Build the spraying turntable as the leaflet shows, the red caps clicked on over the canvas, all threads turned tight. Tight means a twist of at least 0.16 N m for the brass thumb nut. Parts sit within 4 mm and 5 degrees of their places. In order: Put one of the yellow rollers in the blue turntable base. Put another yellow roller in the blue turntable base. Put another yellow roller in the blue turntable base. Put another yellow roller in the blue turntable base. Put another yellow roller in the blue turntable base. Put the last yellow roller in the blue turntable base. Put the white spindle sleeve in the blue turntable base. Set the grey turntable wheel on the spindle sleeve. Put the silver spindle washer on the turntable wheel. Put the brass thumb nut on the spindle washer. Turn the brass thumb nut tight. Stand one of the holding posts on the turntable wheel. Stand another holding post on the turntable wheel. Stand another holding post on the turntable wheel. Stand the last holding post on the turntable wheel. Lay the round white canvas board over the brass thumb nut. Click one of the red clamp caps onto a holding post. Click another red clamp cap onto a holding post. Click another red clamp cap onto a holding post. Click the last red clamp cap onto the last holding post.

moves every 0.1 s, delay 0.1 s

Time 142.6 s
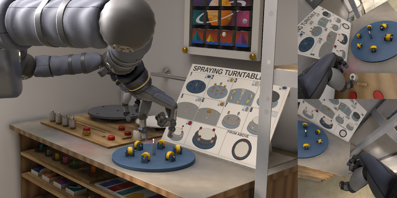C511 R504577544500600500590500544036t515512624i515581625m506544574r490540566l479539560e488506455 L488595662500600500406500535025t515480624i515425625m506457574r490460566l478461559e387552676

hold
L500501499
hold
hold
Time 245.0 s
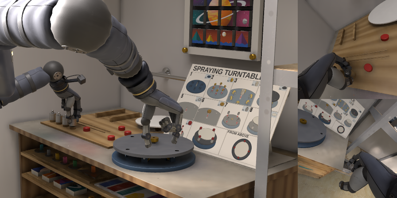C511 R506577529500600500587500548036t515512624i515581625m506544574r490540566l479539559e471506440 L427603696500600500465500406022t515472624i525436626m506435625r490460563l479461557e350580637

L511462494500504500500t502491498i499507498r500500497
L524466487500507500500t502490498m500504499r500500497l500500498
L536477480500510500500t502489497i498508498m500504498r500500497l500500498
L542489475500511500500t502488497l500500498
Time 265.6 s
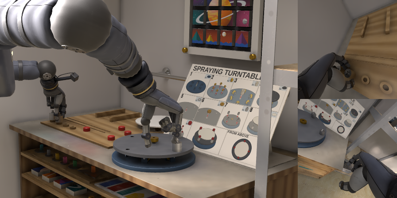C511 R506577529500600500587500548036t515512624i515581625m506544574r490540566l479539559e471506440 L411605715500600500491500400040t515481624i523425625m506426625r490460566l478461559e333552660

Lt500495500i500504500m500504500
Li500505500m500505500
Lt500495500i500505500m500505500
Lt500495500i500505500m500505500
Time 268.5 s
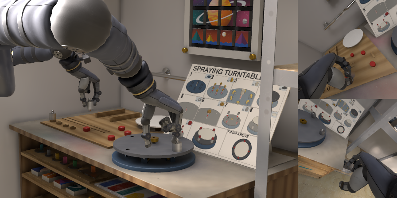C511 R506577529500600500588500548036t515512624i515581625m506544574r490540566l479539559e471506440 L446582667499600500433500426021t515472624i524435625m507436625r490457556l478459551e357545678

L526499455500516499500e537529486
L524500454499515500500e537525485
L523500454499515500500
L522500454500515499500
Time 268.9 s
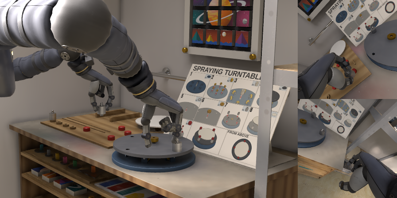C511 R506577529500600500587500548036t515512624i515581625m506544574r490540566l479539559e471506440 L459582647500600500417500444021t515472624i524435625m507436625r490457556l478459551e373558672

L521500453500514500500
L521499453499513500500
L521499453499513500500
L521500453500512500500
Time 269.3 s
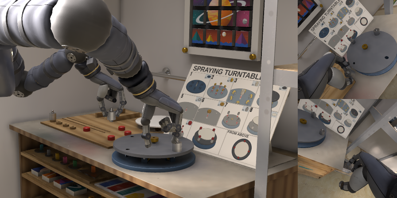C511 R506577529500600500588500548036t515512624i515581625m506544574r490540566l479539559e471506440 L468582627500600500407500464021t515472624i524435625m507436625r490457556l478459551e390566664

L521502453500510499500
L520504455500508499500e532507475
L517513461500505500500
L513522470
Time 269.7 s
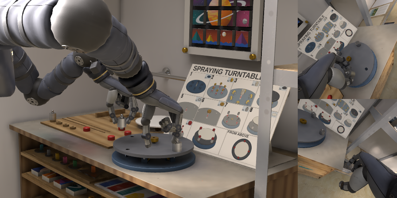C511 R506577529500600500587500548036t515512624i515581625m506544574r490540566l479539559e471506440 L479583604500600501402500481021t515472624i524435625m507436625r490457556l478459551e406571652

L507524483
L502519495t502488497m499506497
L499510500
L499503501
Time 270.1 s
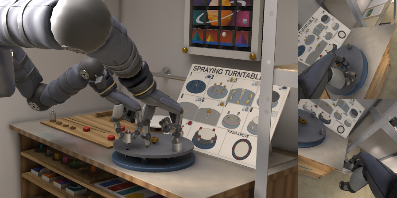C511 R506577529500600500587500548036t515512624i515581625m506544574r490540566l479539559e471506440 L483591595499600501402500483021t515472624i524435625m507436625r490457556l478459551e408574646

hold
hold
L500500500
L501501499
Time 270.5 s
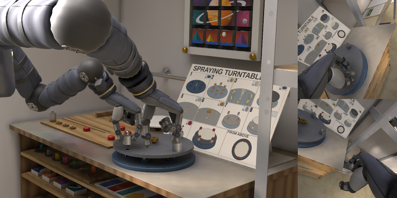C511 R506577529500600500587500548036t515512624i515581625m506544574r490540566l479539559e471506440 L483593595500600500402500483021t515472624i524435625m506437625r490457556l478459551e407574646

L501505499
L500508500
L500509500
L500508500
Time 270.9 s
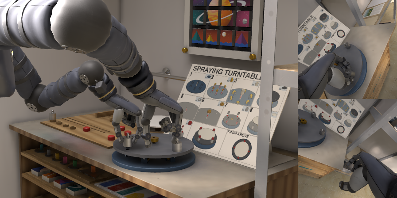C511 R506577529500600500587500548036t515512624i515581625m506544574r490540566l479539559e471506440 L483595595500600500402500483021t515472624i524435625m506437625r490457556l478459551e407575646

hold
L499501500
hold
hold
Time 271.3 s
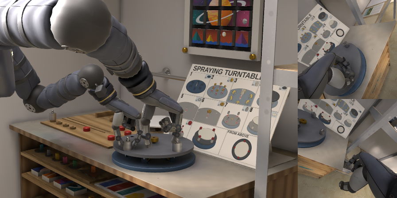C511 R506577529500600500587500548036t515512624i515581625m506544574r490540566l479539559e471506440 L483597595500600500402500483021t515472624i524435625m506437625r490457556l478459551e406575646

Lt501491498i499504499m500503499
Lt500497500i500502500m500501500
Lt500501500i500499500m500499500
Lt500502500i500498500m500498500
Lt500503500i500497500m500497500
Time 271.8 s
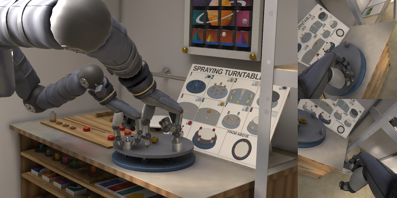C511 R506577529500600500587500548036t515512624i515581625m506544574r490540566l479539559e471506440 L483597595500600500402500483023t515473625i524435626m506436625r490457556l478459551e406575646

Lt500504500i500496500m500496500
Lt500506500i500493500m500493500r500502504l500500503
Lm500493500r500501504l500501503
Lr500502507l501502506
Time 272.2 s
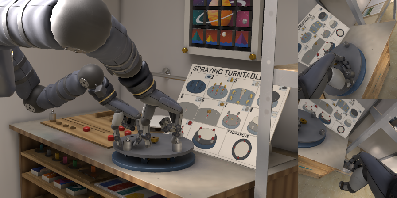C511 R506577529500600500587500548036t515512624i515581625m506544574r490540566l479539559e471506440 L483597595500600500402500483030t515476625i524431626m506432625r490457556l478459551e406575646

hold
Lr500500503l500500503
Lr500500502l500500502
L500499500t500503500i500498500m501498500r500500502
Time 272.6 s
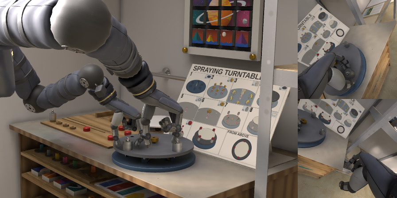C511 R506577529500600500587500548036t515512624i515581625m506544574r490540566l479539559e471506440 L483597595500600500402500483040t515480625i524426626m506426625r490459563l478460558e406575646

L500492501
L500483503t500502500r500500502l501500501
L498477516499497500500m500499500
L495476531500493500500
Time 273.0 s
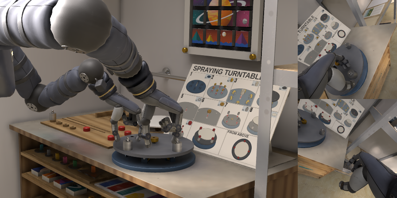C511 R506577529500600500587500548036t515512624i515581625m506544574r490540566l479539559e471506440 L483592596500600500402500482044t515483625i524424626m507424625r490460566l479461559e407574646

L493483544500488500500e488490523
L492493551500485500500e481490525
L491499554500484500500
L491500553500482500500
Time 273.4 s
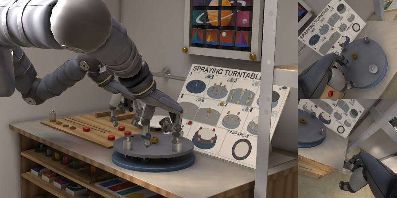C511 R506577529500600500587500548036t515512624i515581625m506544574r490540566l479539559e471506440 L480586616500600500407500464044t515483625i524424626m506423625r490459566l479461560e402570655

L492500552500481500500
L492500551501481501500
L492500550501482501500
L492500548500482500500
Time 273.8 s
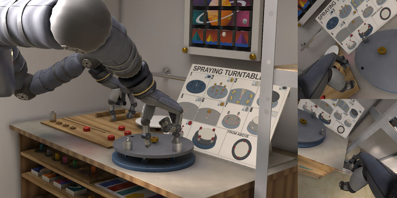C511 R506577529500600500587500548036t515512624i515581625m506544574r490540566l479539559e471506440 L476586639500600500421500439044t515483625i524424626m506423625r490459566l479461560e392568662

L492500547500481500500e487492511
L490500546501481500500e488491511
L485500544501481500500
L480500541500481500500
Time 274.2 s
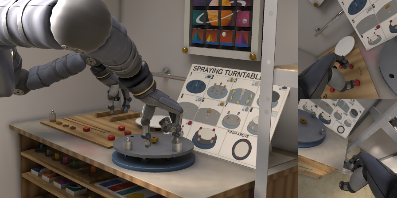C511 R506577529500600500587500548036t515512624i515581625m506544574r490540566l479539559e471506440 L472586660500600500441500419044t515483625i524424626m506423625r490459566l479461560e386564667

L475500537500481500500
L470500535501482500500
L467500532501482500500
L465500530500481501500
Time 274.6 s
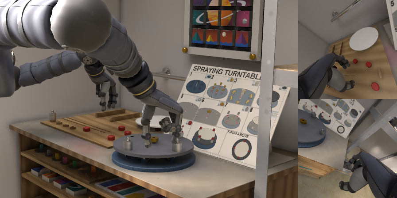C511 R506577529500600500587500548036t515512624i515581625m506544574r490540566l479539559e471506440 L460586676501600500466500406044t515483625i524424626m506423625r490459566l479461560e377562670

L464500530500481501500e475490506
L463500531500481500500
L462500532500481500500
L461500532500482501500
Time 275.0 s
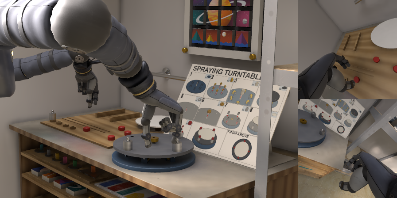C511 R506577529500600500587500548036t515512624i515581625m506544574r490540566l479539559e471506440 L446586688501600499491500400044t515483625i524424626m506423625r490459566l479461560e365558672

L461500533501482501500
L460500534501482501500
L459500535500482501500
L459500535500483500500e478493496
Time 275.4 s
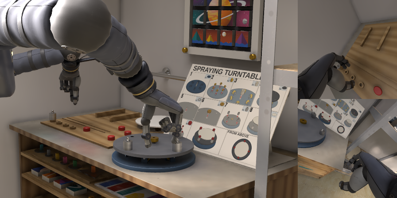C511 R506577529500600500587500548036t515512624i515581625m506544574r490540566l479539559e471506440 L428586703500600500519500402044t515483625i524424626m506423625r490459566l479461560e354554671

L459501534501485500500
L459503534501488501500
L463512530500494501500
L470520525
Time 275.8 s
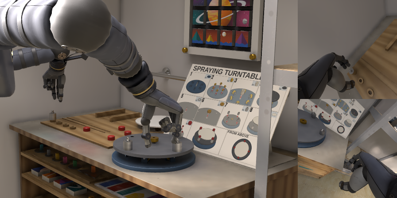C511 R506577529500600500587500548036t515512624i515581625m506544574r490540566l479539559e471506440 L408587720500600500542500409044t515483625i524424626m506423625r490459566l479461560e345553669

L483522514
L494520505
L500512500
hold
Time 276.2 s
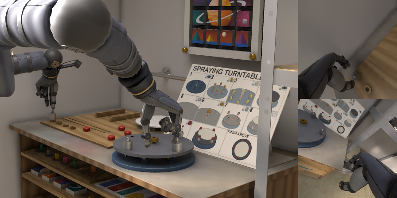C511 R505577529500600500587500548036t515512624i515581625m506544574r490540566l479539559e471506440 L401596725500600499542499409044t515483625i524424626m506423625r490459566l479461560e340554665

hold
hold
L501504499t500499500i500501500e500499501
L502510498t500494499i500503499m500502499r500500499e501500500
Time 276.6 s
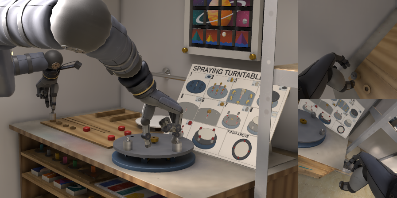C511 R505577529500600500587500548036t515512624i515581625m506544574r490540566l479539559e471506440 L402597725500600500542500409044t515483625i524424626m506423625r490459566l479461560e340555664

L502515498t500498500i500502500m500502500e501503498
L502518499t500496500i500502500
L501515499t500501500i500499500
L500510500
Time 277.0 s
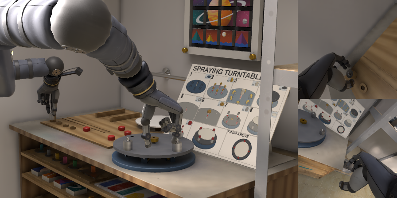C511 R506577529500600500587500548036t515512624i515581625m506544574r490540566l479539559e471506440 L402603724500600500542500409038t515479624i524427625m506425625r490459566l479461560e341556664

L499505500t500502500i500499500
hold
hold
Lt500496500i500504500m500504500
Lt500495500i500505500m500505500
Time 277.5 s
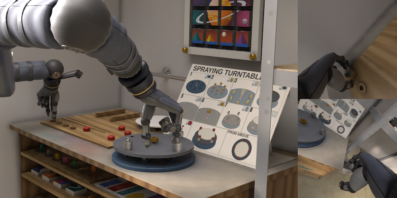C511 R506577529500600500587500548036t515512624i515581625m506544574r490540566l479539559e471506440 L402605724500600500542500409040t515480624i524425625m506425625r490459566l479461560e341557663

Lt500495500i500505500m500505500
Lt500496500i500505500m500505500
Lt500496500i500505500m500505500
Lt500496500i500505500m500505500
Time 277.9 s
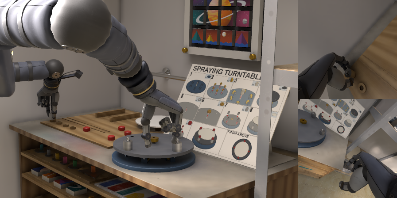C511 R506577529500600500587500548036t515512624i515581625m506544574r490540566l479539559e471506440 L402605724500600500542500409029t515475624i524431625m506431625r490459566l479461560e341557663

Lt500496500i500505500m500505500
Lt500501500i500499500m500505500
Lt500496499i500501499m500501499
Lt501491498i499503499m500502499r500500498l500500498
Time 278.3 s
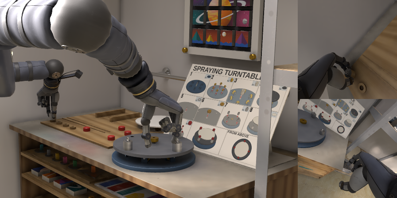C511 R506577529500600500587500548036t515512624i515581625m506544574r490540566l479539559e471506440 L402605724500600500542500409024t515474625i524435626m506436626r490459566l479461560e341557663

L500499500t501490498i499504499r500500497
L500491500m500503499r500500497l501500497
L500481500t500492498i500505499m500504498r500500497
L501468499500502500500r500500497l501499498
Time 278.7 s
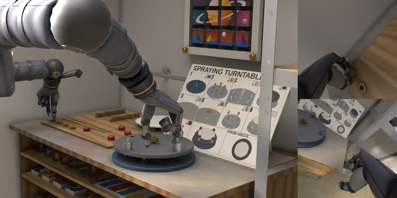C511 R506577529500600500587500548036t515512624i515581625m506544574r490540566l479539559e471506440 L402604724500600500542500409022t515472624i524434625m507435626r490460563l479461557e341557663

L505457496500506500500r500500497l500500498e496486509
L515457487500509500500t500491498i499505499r500500497l500500498e500485511
L526465478500511500500t501489498i499506499m499505499l500500498e506488512
L535479471500512500500t501488497m499505498r500499497l500499498e512492512
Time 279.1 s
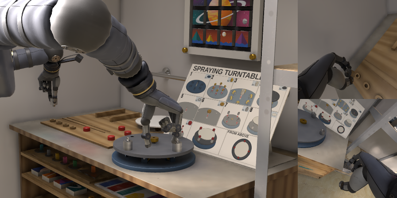C511 R505577529500600500587500548036t515512624i515581625m506544574r490540566l479539559e471506440 L405587722500600500534500406022t515472624i524435625m507436625r490460560l479460554e340552667

L540491467500514500500i499506498l500499498e516495512
L542498466500514500500l500499498e519497512
L542500466499515500500e523498512
L541499466499515500500r500499499l500499499
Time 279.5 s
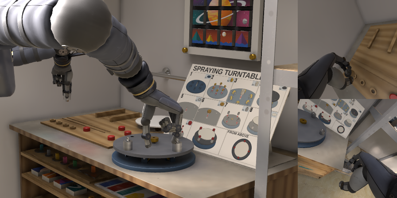C511 R506577529500600500588500548036t515512624i515581625m506544574r490540566l479539559e471506440 L420582710500600501518501402021t515472624i524435625m506436625r490459557l478459552e347549672

L542500465499515499500
L542500465500516499500
L542500464500516499500
L541500463499516499500t501489497r499499499
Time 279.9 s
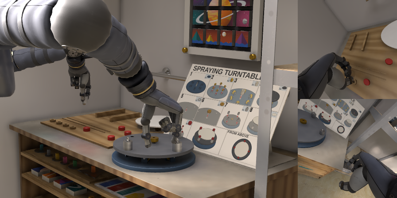C511 R506577529500600500587500548036t515512624i515581625m506544574r490540566l479539559e471506440 L440582693499600500492500400021t515472624i524435625m506436625r490458556l478458551e360551675

L539500462499516500500
L536500460500516500500
L534500458500515499500
L531500456499515499500
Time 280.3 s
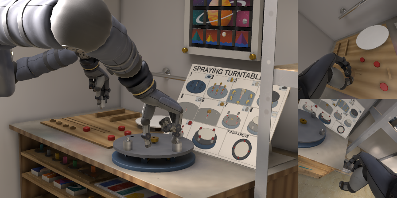C511 R506577529500600500587500548036t515512624i515581625m506544574r490540566l479539559e471506440 L456582678499600500471500404021t515472624i524435625m506436625r490457556l478458551e375558673

L528500454499515500500e531510488
L527499453500514500500e533509487
L528500454500512499500e534510484
L528501454499511499500e533510481
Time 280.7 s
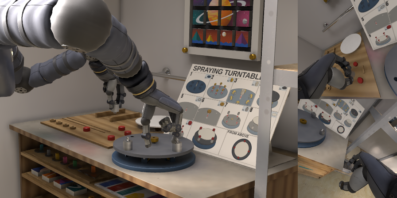C511 R506577529500600500587500548036t515512624i515581625m506544574r490540566l479539559e471506440 L471582656499600500448500415021t515472624i524435625m506436625r490457556l478458551e390563667

L526503455499510500500e532508479
L523513460500507500500
L519522468
L510524481
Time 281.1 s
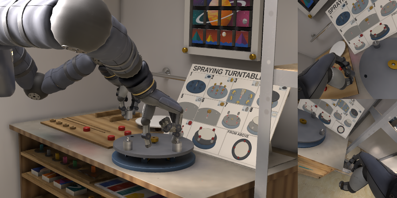C511 R506577529500600500588500548036t515512624i515581625m506544574r490540566l479539559e471506440 L482584636499600500436500423021t515472624i524435625m506436625r490457556l478458551e404567658

L503520494
L500512501
L499504501
hold
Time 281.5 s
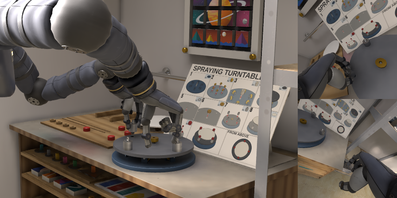C511 R506577529500600500587500548036t515512624i515581625m506544574r490540566l479539559e471506440 L485593632500600500436500423021t515472624i524435625m506436625r490457556l478458551e404570654

hold
L499499499
L499500498
L499504499
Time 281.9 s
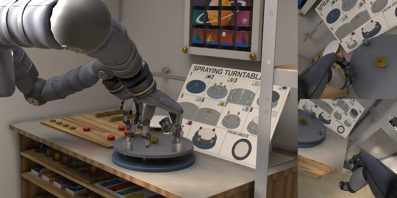C511 R506577529500600500587500548036t515512624i515581625m506544574r490540566l479539559e471506440 L485593631500600500436500423021t515472624i524435625m506436625r490457556l478458551e404570654

L500507500
L500508500
L500508500
L500505500
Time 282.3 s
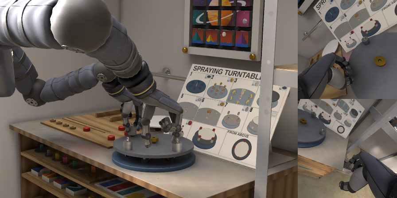C511 R506577529500600500587500548036t515512624i515581625m506544574r490540566l479539559e471506440 L485595631500600500436500423021t515472624i524435625m506436625r490457556l478458551e403571653

hold
hold
Lt501492498i499505499m500503499
Lt500497500i500502500m500501500
Lt500501500i500499500m500499500
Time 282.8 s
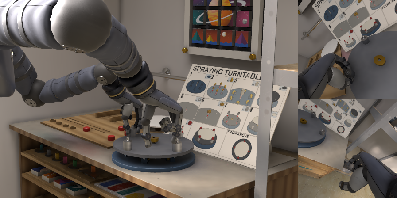C511 R506577529500600500587500548036t515512624i515581625m506544574r490540566l479539559e471506440 L485597631500600500436500423021t515472624i524435625m506436625r490457556l478458551e403571653

Lt500502500i500498500m500498500
Lt500503500i500496500m500497500
L500500500t500504500i500496500m500496500
Lt500507500i500493500m500493500r500501504l501502504
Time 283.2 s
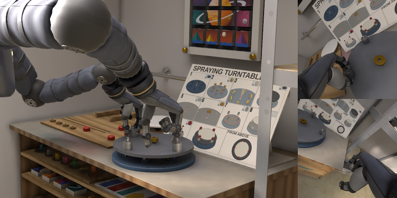C511 R506577529500600500587500548036t515512624i515581625m506544574r490540566l479539559e471506440 L485597631500600500436500423026t515474625i524433626m506434625r490457556l478458551e403571653

Lt500505500m500494500l500501503
Lr500502507l501502506
Lr500501503l500500503
Lm500499500r500500502l500500503
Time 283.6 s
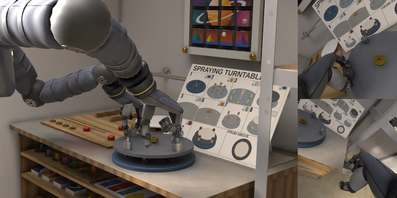C511 R506577529500600500587500548036t515512624i515581625m506544574r490540566l479539559e471506440 L485597631500600500436500423039t515480625i524426626m506427625r490458559l478460554e403571653

Lr500500502l500500502
L500499500t500503500i500497500m500496500
L500492500t500508500i500492500m500492500r500500502
L500485501r500500502l501500501
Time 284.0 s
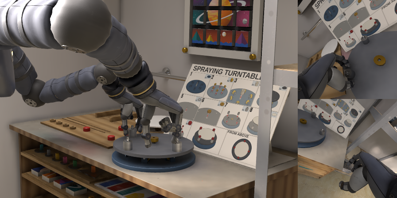C511 R506577529500600500587500548036t515512624i515581625m506544574r490540566l479539559e471506440 L485596631500600500436500423043t515482625i524424626m506424625r490459564l478460558e403571653

L500482505499503500500
R499500501 L501482509498507499500e498489514
R497501508 L502486512497511499500l500501501
R494502517 L502491513497515499500
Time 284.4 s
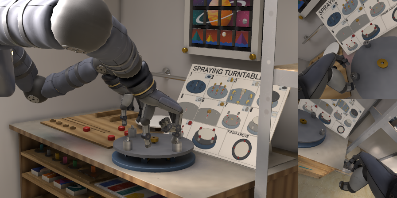C511 R505577529500600500588500548036t515512624i515581625m506544574r490540566l479539559e471506440 L485590633500600499432499427055t514488625i524418626m506418625r490459565l479460559e403569656

R490503529 L502495514496517498500
R487504539500501500500 L501497513496517498500
R484505545501504500500 L501498513496517499500
R484506546502508500500 L502498513496517499500
